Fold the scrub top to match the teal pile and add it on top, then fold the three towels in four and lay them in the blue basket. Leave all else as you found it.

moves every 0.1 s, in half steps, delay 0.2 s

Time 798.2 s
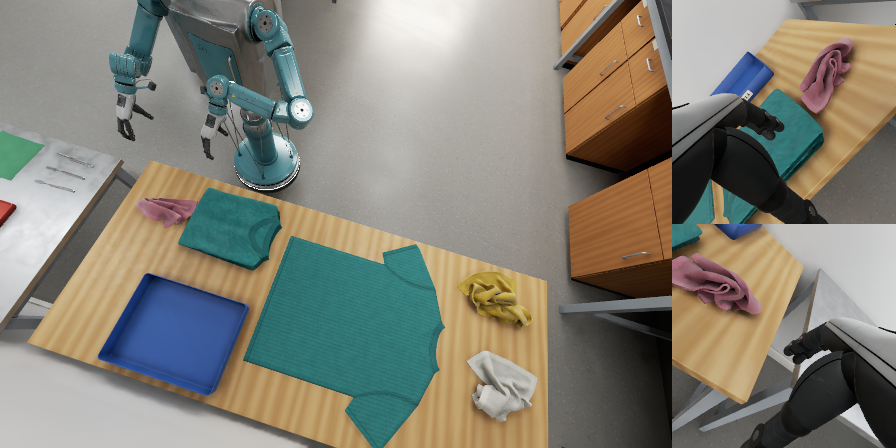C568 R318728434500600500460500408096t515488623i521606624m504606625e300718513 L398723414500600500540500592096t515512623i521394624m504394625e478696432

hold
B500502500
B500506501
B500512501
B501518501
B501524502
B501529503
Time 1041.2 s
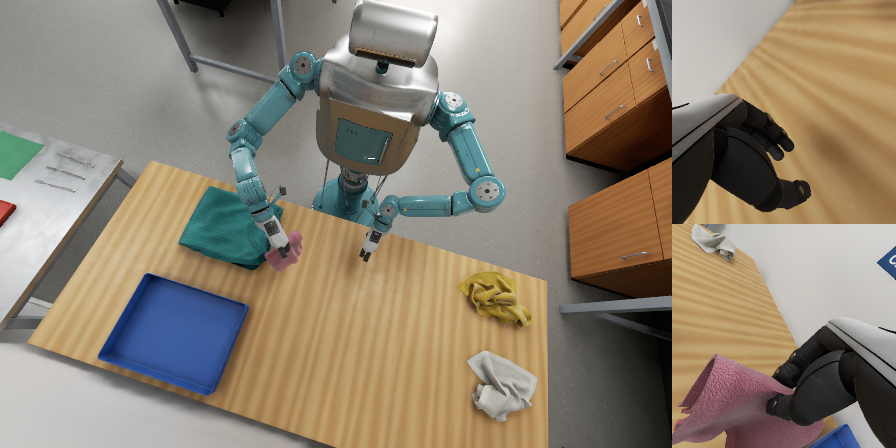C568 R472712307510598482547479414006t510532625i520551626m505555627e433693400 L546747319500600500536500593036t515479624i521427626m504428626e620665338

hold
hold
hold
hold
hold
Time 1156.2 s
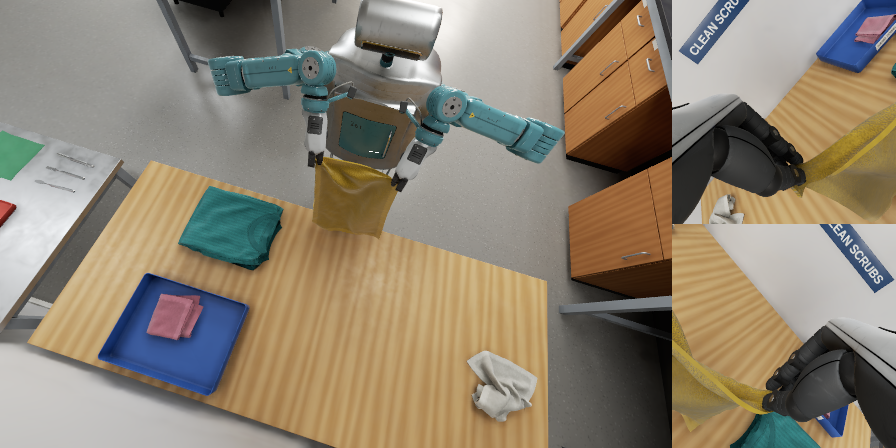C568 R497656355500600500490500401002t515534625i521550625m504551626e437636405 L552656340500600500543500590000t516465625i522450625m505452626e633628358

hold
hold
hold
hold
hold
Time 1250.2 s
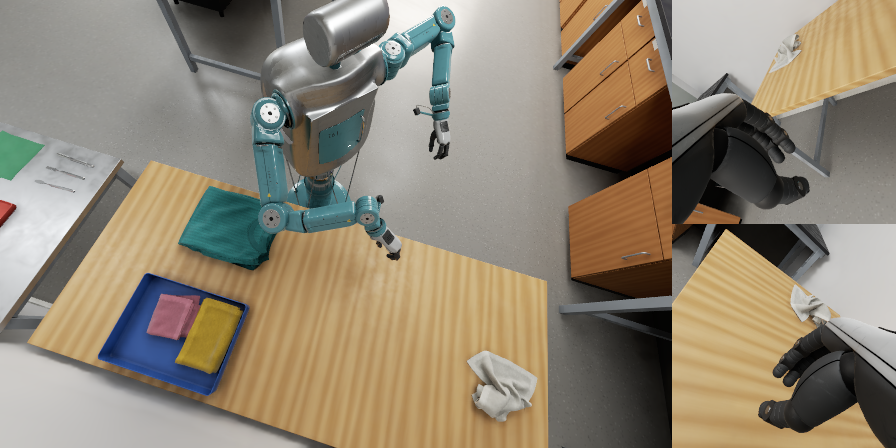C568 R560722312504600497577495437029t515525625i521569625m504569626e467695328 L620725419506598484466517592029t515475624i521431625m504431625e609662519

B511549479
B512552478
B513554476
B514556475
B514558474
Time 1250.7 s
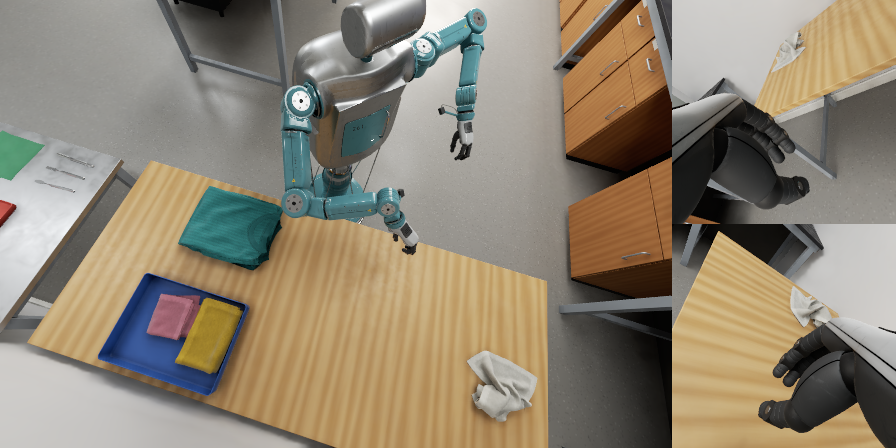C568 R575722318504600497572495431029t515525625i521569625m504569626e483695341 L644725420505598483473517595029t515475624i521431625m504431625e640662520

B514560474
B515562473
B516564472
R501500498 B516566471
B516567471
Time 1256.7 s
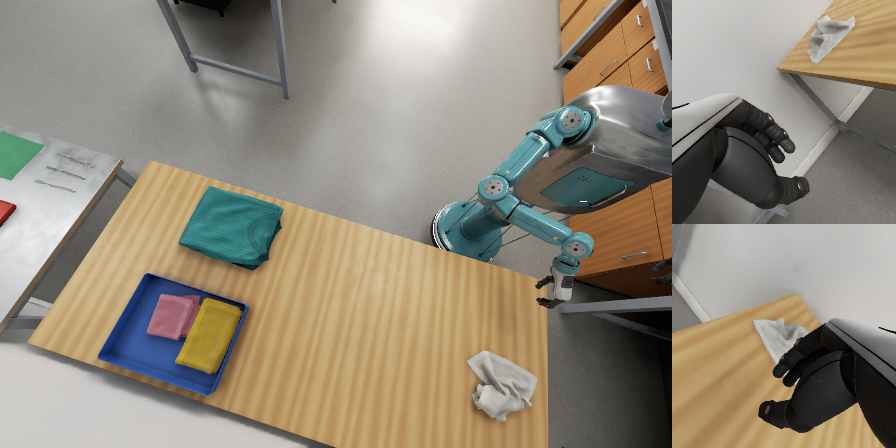C568 R690722274500600495498495400029t515525625i521569625m504569626e649695358 L811725293491598485551517584029t515475624i521431625m504431625e888662364

B552465499
B550466499
B546469499
B541472499
B535476500
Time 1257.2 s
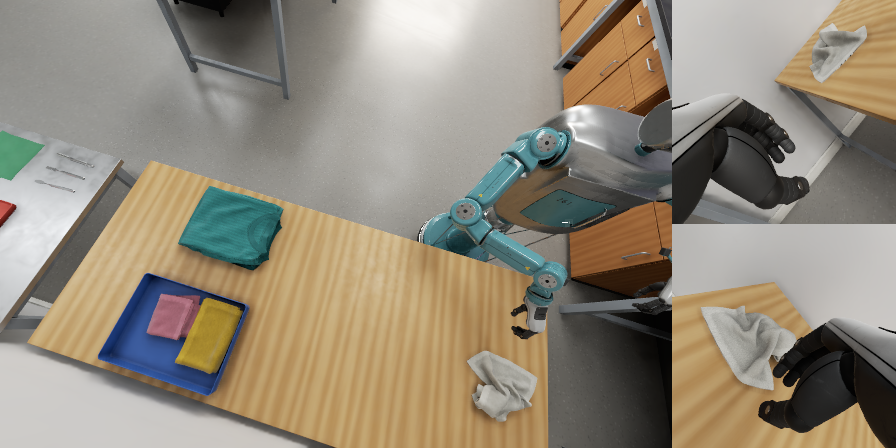C568 R662722251500600495498495400029t515525625i521569625m504569626e621695335 L783725269491598485552517584029t515475624i521431625m504431625e860662340

B529481500
B522486500
B514490499
B507495500
hold
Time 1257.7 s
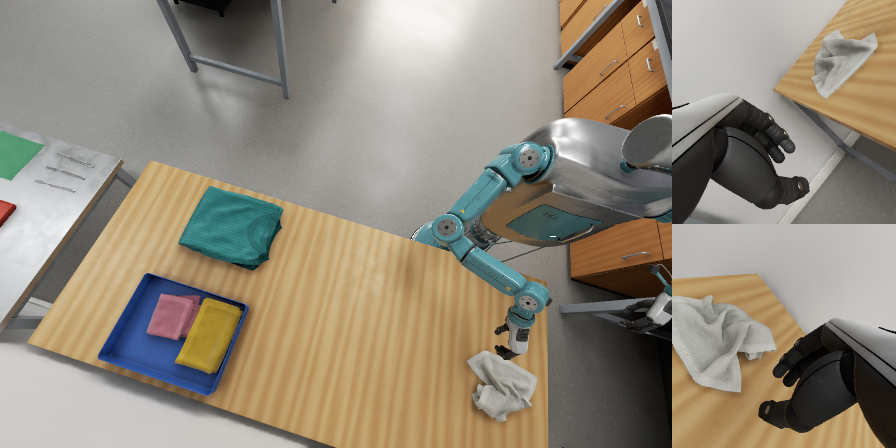C568 R647722238500600495498495400029t515525625i521569625m504569626e604695321 L768725256491599485552517584029t515475624i521431625m504431625e843662326

hold
hold
hold
R500504500 L488502493t500501500i500499500m500499500
R503508500t500494500i500506500m500506500 L476506485501498498500t500507500i500494500m500493500
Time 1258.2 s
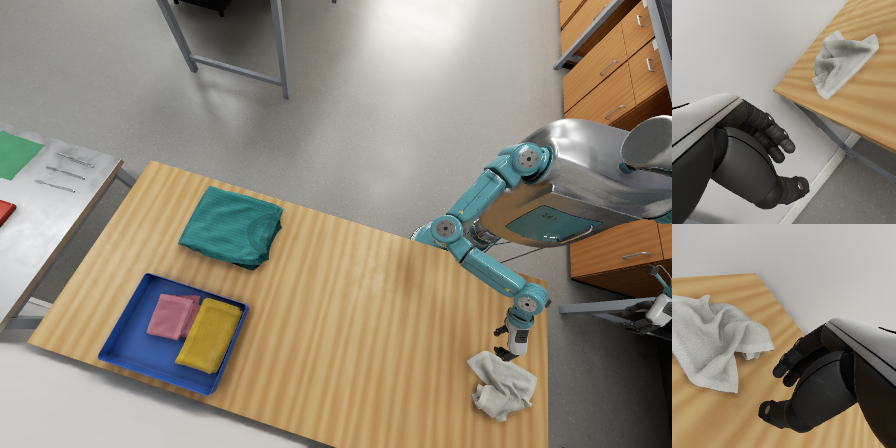C568 R646722238500600495498495400029t515525625i521569625m504569626e603695320 L767725256491598485552517584029t515475624i521431625m504431625e841662324

R503512500502502501500 L461510476504498498500
R501516498t500494500i500506500 L450512470504498498500
R504516498501502498500 L445514467504496498500
R504516498501502498500i500501500 L445514467505496496500
R503516500 L444512468505496496500
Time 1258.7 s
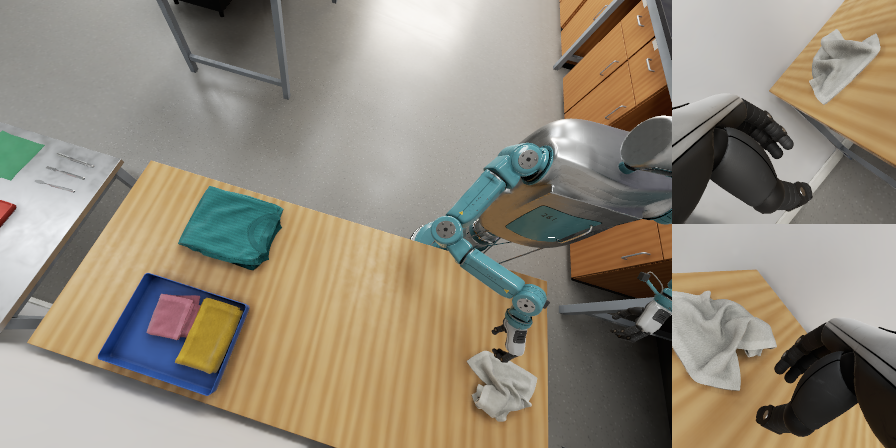C568 R646725238500600496497496400040t515519625i521575625m504575626e603696320 L758727250492599488550514585041t515481624i521425625m504425625e838664311

R503518500502502501500 L444512468
R503518500503504500500 L444514468504498498500
R504516501 L447514468504496498500
R504516501502502501500 L447512468504496498500
R503516500502502501500 L444512468504498498500e444502441
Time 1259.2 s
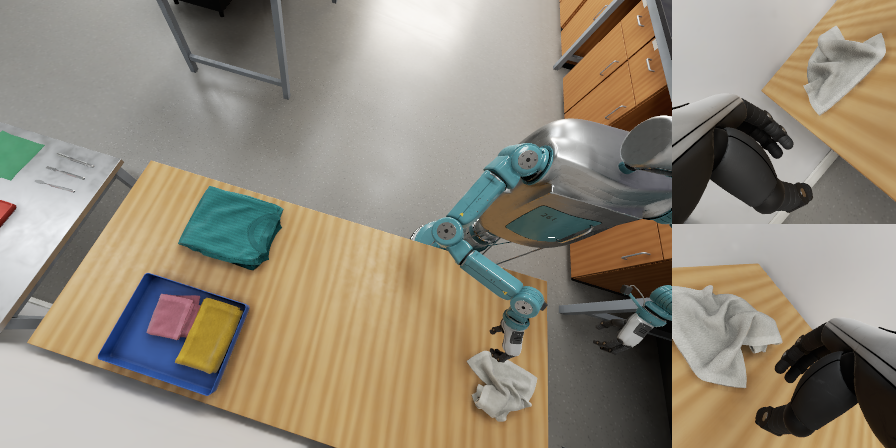C568 R647730237500600498494498400042t515518625i521575625m504575626e605698320 L743731242495600492548509587042t515482624i521425625m504425625e827667289

R504516498 L444514468504498498500
R504516498500502500500 L445514467502496497500
R503516500501502498500 L447512468504496498500
R503518500503502500500 L447512468504498498500
R504518501502502501500 L445514467504498498500
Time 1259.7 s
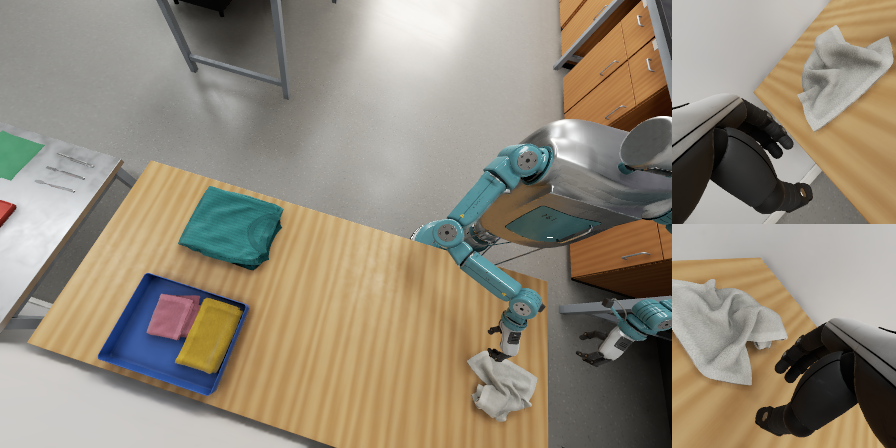C568 R648734237500600499493499400042t515518625i521575625m504575626e606700320 L728735233498600496545504589042t515482624i521425625m504425625e811669273

R506516499500502500500 L447514468504496498500
R503512500500502500500 L456510475
R500508500 L470506483501498498500
R500504500 L484504491
hold
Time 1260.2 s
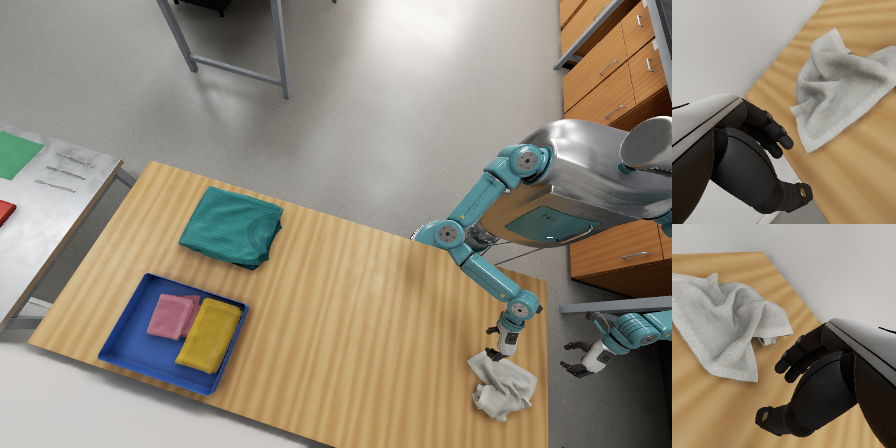C568 R649738237500600500491500400042t515518625i521575625m504575626e608702320 L715738225500600500543500590042t515482624i521425625m504425625e796671265

L500500500
hold
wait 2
L502500501
hold
L503500500
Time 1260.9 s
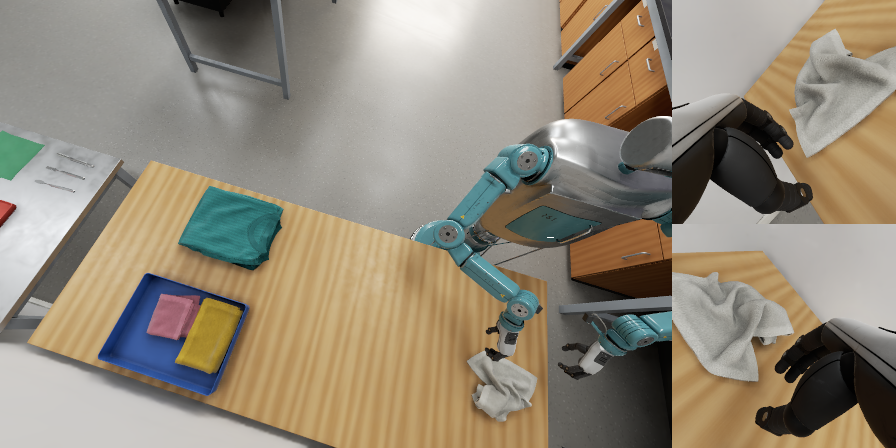C568 R649738237500600500491500400042t515518625i521575625m504575626e608702320 L713738225500600500543500590042t515482624i521425625m504425625e793671264

hold
L500500500
hold
R501502496500502500500 L496502495500502500500
R503504490 L492504487500506500500e492494497
R505508479500504500500 L488508476500512500500e486494495
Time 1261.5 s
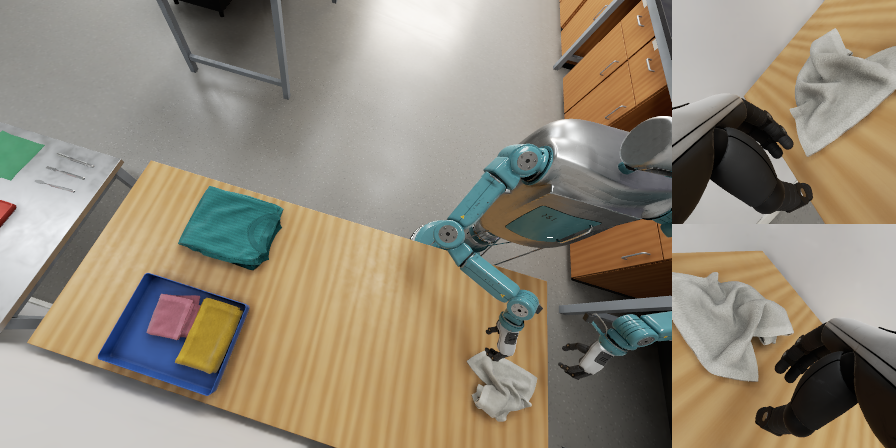C568 R649738237500600500491500400042t515518625i521575625m504575626e608702320 L714738225500600500543500590042t515482624i521425625m504425625e793671264

R507514470500506500500 L482512467500518500500e482498494
R507518468500506500500 L480518463499522502500e476506492
R507520468498506499500 L481520461499522502500e476506492
R507522468497506500500 L480522463499522502500
R507524468497506500500 L480524463499524502500
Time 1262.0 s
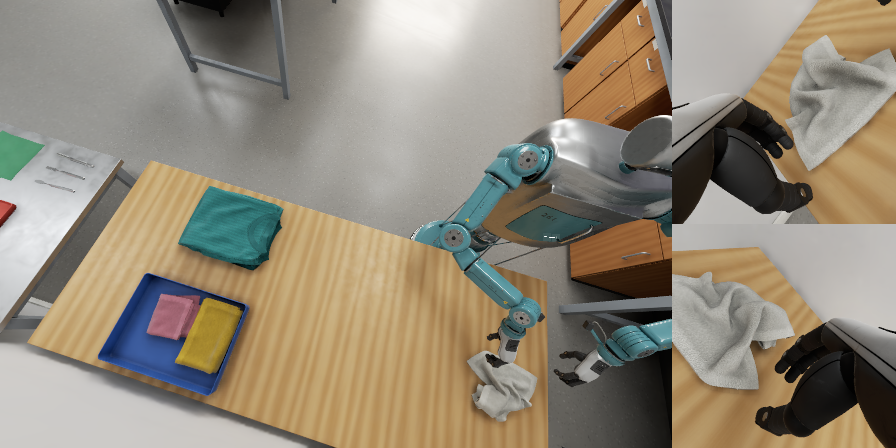C568 R651741231500600500487500401042t515518625i521575625m504575626e613702316 L710741218500600500554500584042t515482624i521425625m504425625e789671262

R505526469499508502500 L483528465499524502500
R505530469499508502500 L485530466497524500500
R504532471497506500500 L484532468497524500500
R505536474498506499500 L484536471499522502500
R503540475498508499500 L486538472499520502500
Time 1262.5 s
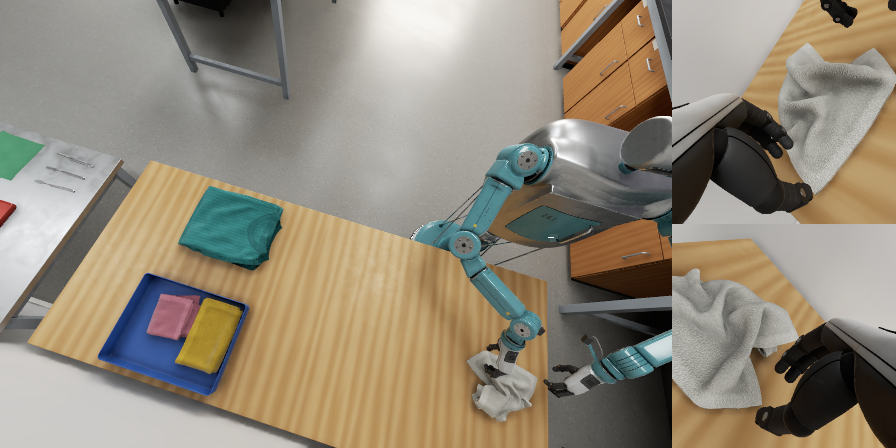C568 R652748222499600499480499402042t515518625i521575625m504575626e621703311 L705748208499600499571501570042t515482624i521425625m504425625e780674260

R504540478499508502500 L491540476498518499500
R502536484499506502500 L493536480498514499500
R501528488 L495530486499512502500
R500520493 L498520493
L500510497498504499500
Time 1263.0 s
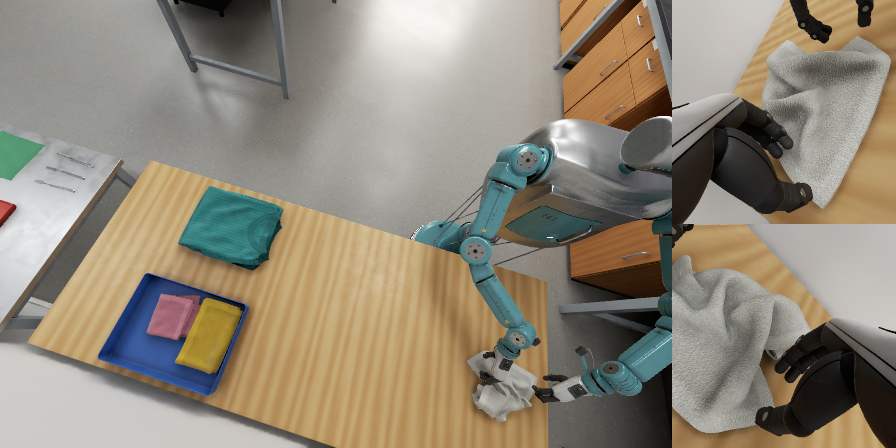C568 R653758216499600499474498403042t515518625i521575625m504575626e630703308 L702758201499600499582501557042t515482624i521425625m504425625e769684261

hold
hold
hold
R502504501 L500504500
R503510502 L500510500
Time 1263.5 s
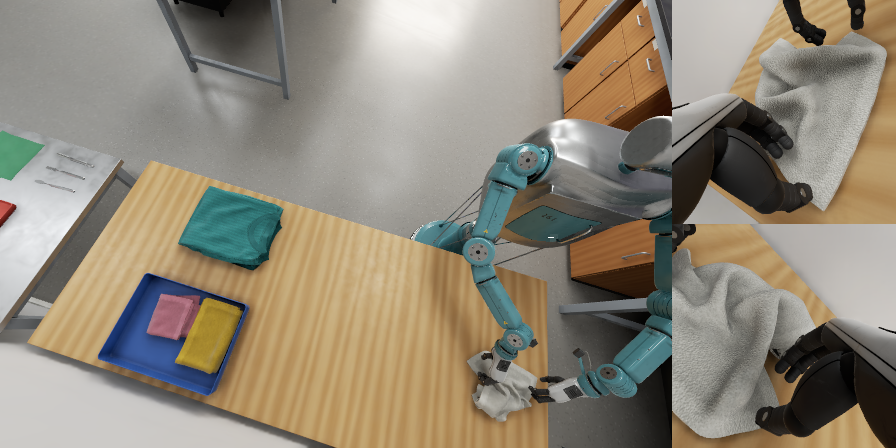C568 R653761215499600498474498404042t515518625i521575625m504575626e632703307 L701761200499600499584502553042t515482624i521425625m504425625e766687262

R504518501500496500500 L500518500
R504522501498494499500 L500522500
R502524501 L500524500
R499524502 L500524500
R500520500 L498518499
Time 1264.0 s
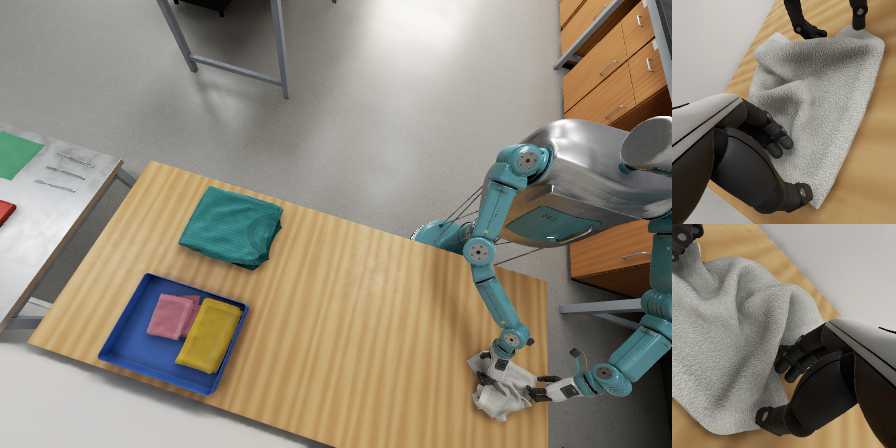C568 R654765216500600498476498403042t515518625i521575625m504575626e633705308 L701765200498600499584502554042t515482624i521425625m504425625e765689263

R500514500 L500514500
hold
Rm500501500 L500504500
R500504500
hold
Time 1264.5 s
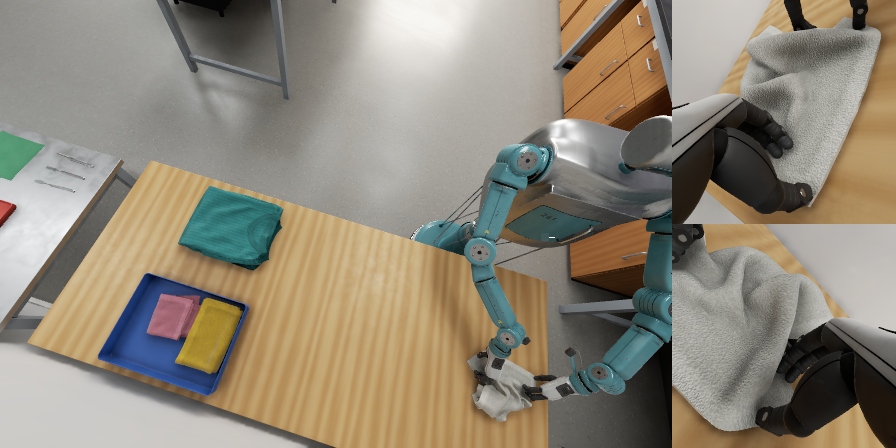C568 R654768216500600497476497403042t515518624i521575625m504575626e635705308 L701768200498600499584502553042t515482624i521425625m504424625e762692264

Rt500503500i500497500m500497500 Lt500497500i500502500m500502500
R500504500t500505500i500495500m500495500 Lt500495500i500504500m500505500
R500506500i500495500m500495500 L500504500
Rt500505500i500495500m500495500 Lt500495500i500504500m500505500
Rt500505500i500495500m500495500 Lt500496500i500504500m500505500
Ri500495500m500495500 Lt500496500i500504500m500505500
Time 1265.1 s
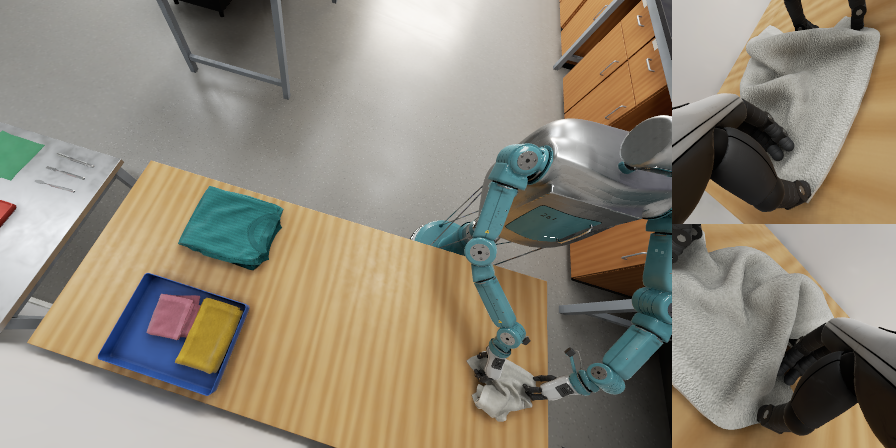C568 R654769216500600497476497403035t515521625i521571625m504571625e635705308 L701769200498600498584502554035t515478624i521428625m504429625e761692265

Rt501505500i500495500m500495500 Lt500496500i500504500m500505500
Rt501506500i500494500m500495500 Lt500496500i500504500m500505500
Ri500494500m500495500 Lt500496500i500504500m500505500
Rt500506500i500494500m500495500 Lt500495500i500504500m500505500
Rt500506500i500494500m500495500 Lt500495500i500504500m500505500
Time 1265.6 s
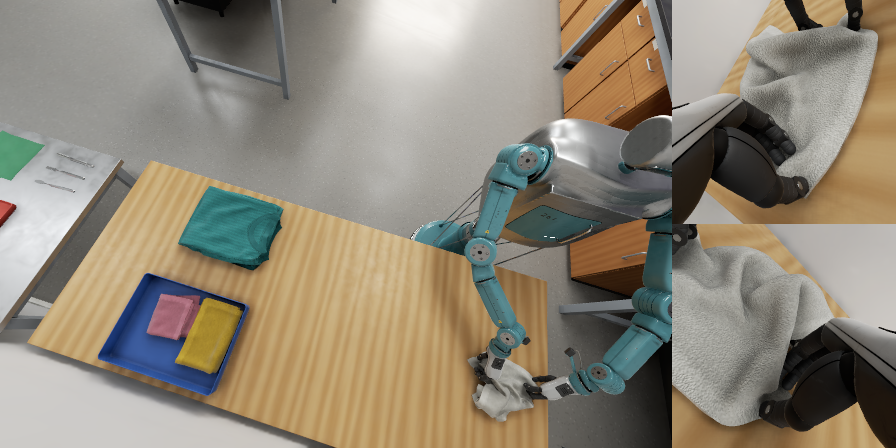C568 R654768216500600497476497403022t515526625i521564626m504563625e635705308 L701769200498600499584502554024t515474624i521434625m504436625e761692265

Rt500506500i500494500m500495500 Lt500495500i500504500m500505500
Rt500507500i500493500m500495500 Lt500495500i500504500m500505500
Rt500507500i500493500m500495500 Lt500495500i500504500m500505500
Rt500507499i500493499m500494500 Lt500495500i500504500m500505500
Rt500508499i500492498m500494500 Lt500495500i500505500m500505500
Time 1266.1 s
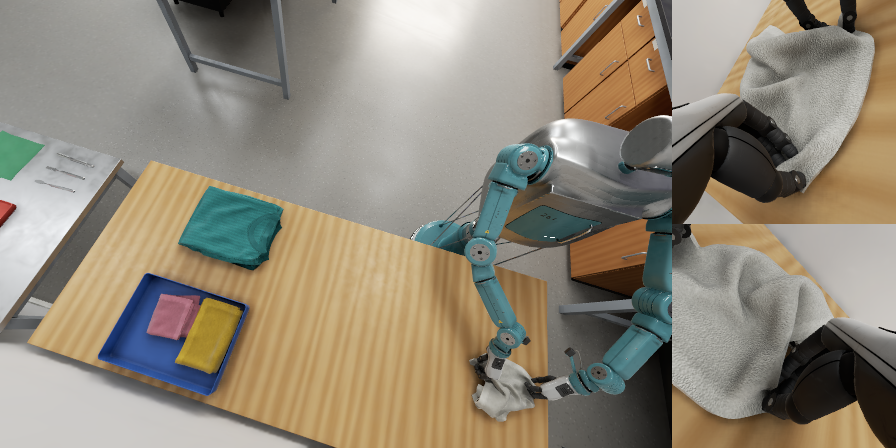C568 R654768216500600497476497403008t515533625i521556626m504557626e635705308 L701768200498600498584502554012t515468625i521439625m504443625e761692265

Rt500504499m500494499 Lt500494500i500505500m500505500
Rm500493499 Lt500493500i500505500m500506500
Rt501510497i499494498m500496498 Lt500494499i500506500m500506499
Rt501515496i499491497m500495498 Lt500497499i500506500m500506499
Rt501520494i498488496m501495497 Li500508499m501502499
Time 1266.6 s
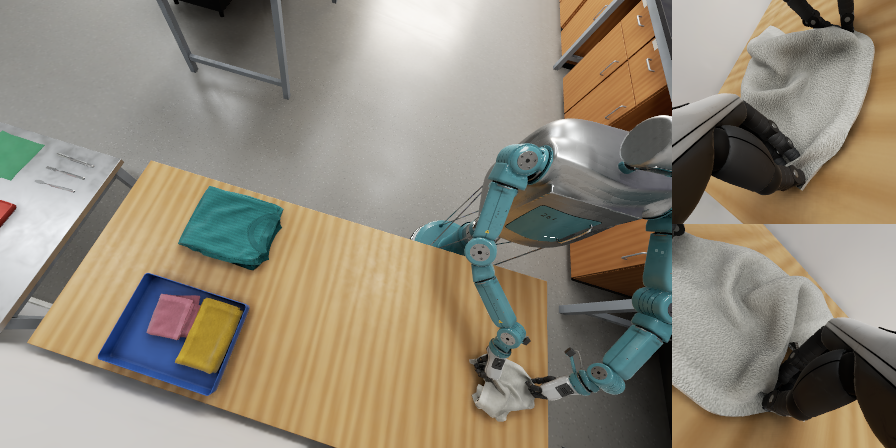C568 R654768215500600497476497403003t515533626i522551626m504551627e635705308 L701768200498600498584502554004t515465626i522444626m504448627e761692265

Rm501495497 Lt501491498i499505499m501503499
Lt501485496i499507497m501504498
Rt502519494m500495497 Lt502479494i498509496m500506497
R499500502 L503500500500498500500t502478493i499511495
R499488502 L503488500
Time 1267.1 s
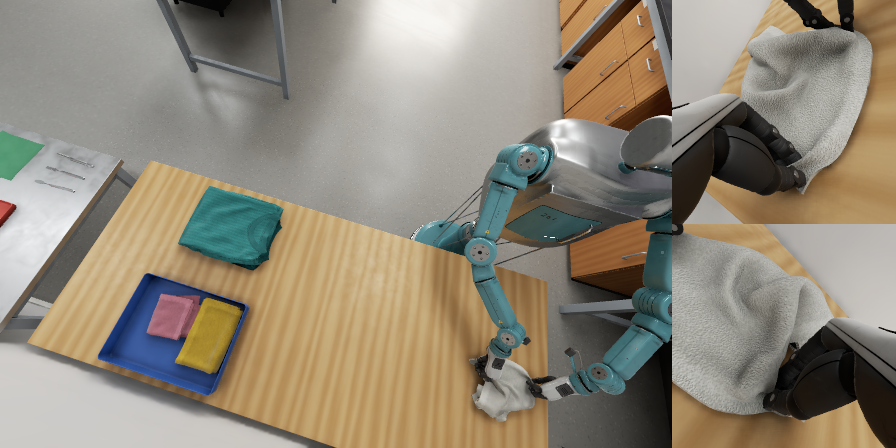C568 R654768215500600497476497403001t515534626i520551626m505551626e635705308 L701768200498600498584502554003t515466626i522447626m504449626e761692265

R497468500e481488498 L501468498500496500500
R498448499502500501500e476480495 L500448500500492500500e528452483
R497436500 L500436503501490498500i498511496
R499436502 L502436504503490500500
R496434505501498498500 L500434507502490501500
